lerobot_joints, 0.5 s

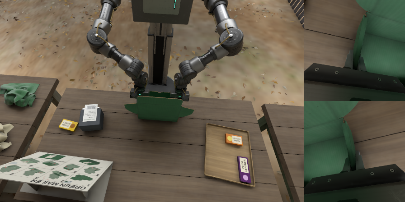R joints 71 12 -101 79 -61 -36 -29, 594 -89 833, 39 0 -92, 0 -100 0, 9. L joints 80 18 -117 88 -51 -30 -23, 586 151 832, 40 1 -92, 0 -100 -1, 9. Torso joints 815. Base. Camera 1091 24 1690, -54 -4 -84, -9 100 1
{"right_j1.pos": 71.4, "right_j2.pos": 11.9, "right_j3.pos": -100.6, "right_j4.pos": 78.7, "right_j5.pos": -60.9, "right_j6.pos": -35.7, "right_j7.pos": -28.8, "right_grip.pos": 8, "left_j1.pos": 79.9, "left_j2.pos": 17.5, "left_j3.pos": -117.4, "left_j4.pos": 87.7, "left_j5.pos": -50.6, "left_j6.pos": -30.4, "left_j7.pos": -22.5, "left_grip.pos": 8, "t1.pos": 814.8, "forward.pos": 0.0, "left.pos": 0.0, "turn_left.pos": 0.0}

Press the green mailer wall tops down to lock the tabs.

{"right_j1.pos": 69.8, "right_j2.pos": 11.0, "right_j3.pos": -101.6, "right_j4.pos": 75.1, "right_j5.pos": -57.6, "right_j6.pos": -35.3, "right_j7.pos": -31.8, "right_grip.pos": 7, "left_j1.pos": 77.8, "left_j2.pos": 16.5, "left_j3.pos": -118.1, "left_j4.pos": 84.3, "left_j5.pos": -48.5, "left_j6.pos": -30.1, "left_j7.pos": -24.6, "left_grip.pos": 7, "t1.pos": 813.5, "forward.pos": 0.0, "left.pos": 0.0, "turn_left.pos": 0.0}
